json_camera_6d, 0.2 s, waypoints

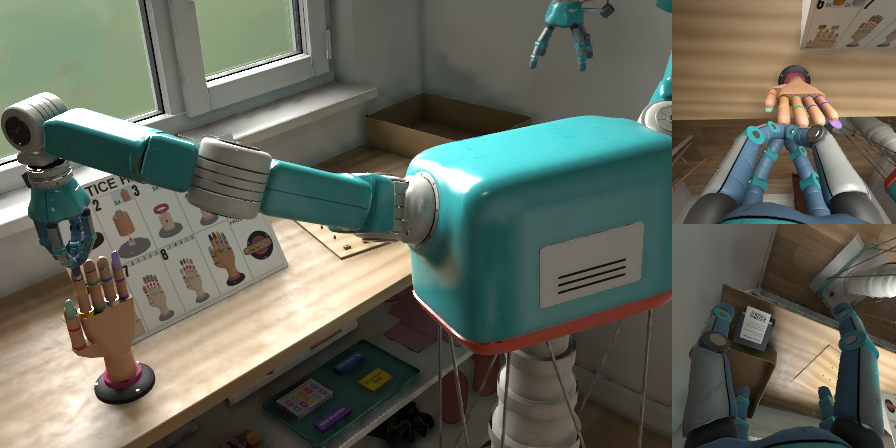R 498 -365 1660, 6 89 46, -93 21 -28, 126, tips 0 -73 123, 72 0 123, 0 72 123, -72 0 123. L -393 51 1124, 8 89 45, 4 -46 89, 0, tips 0 6 122, 6 0 123, 0 -7 122, -6 0 123. Base. Camera 797, -7 -89 -46
{"right": {"position": [0.498, -0.365, 1.660], "rotation": [0.351, 0.409, -0.843, -0.934, 0.215, -0.284], "gripper": 0.126, "thumb": [0.000, -0.073, 0.123], "index": [0.072, 0.000, 0.123], "middle": [0.000, 0.072, 0.123], "ring": [-0.072, 0.000, 0.123]}, "left": {"position": [-0.393, 0.051, 1.124], "rotation": [-0.996, 0.050, 0.072, 0.041, -0.455, 0.889], "gripper": 0.000, "thumb": [0.000, 0.006, 0.122], "index": [0.006, 0.000, 0.123], "middle": [0.000, -0.007, 0.122], "ring": [-0.006, 0.000, 0.123]}, "base": [0.000, 0.000, 0.000]}

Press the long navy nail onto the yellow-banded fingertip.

{"right": {"position": [0.497, -0.365, 1.660], "rotation": [0.351, 0.409, -0.843, -0.934, 0.215, -0.284], "gripper": 0.126, "thumb": [0.000, -0.073, 0.123], "index": [0.072, 0.000, 0.123], "middle": [0.000, 0.072, 0.123], "ring": [-0.072, 0.000, 0.123]}, "left": {"position": [-0.393, 0.055, 1.127], "rotation": [-0.996, 0.052, 0.072, 0.040, -0.454, 0.890], "gripper": 0.000, "thumb": [-0.001, -0.022, 0.098], "index": [-0.033, -0.001, 0.075], "middle": [-0.001, 0.032, 0.077], "ring": [0.034, -0.001, 0.076]}, "base": [0.000, 0.000, 0.000]}
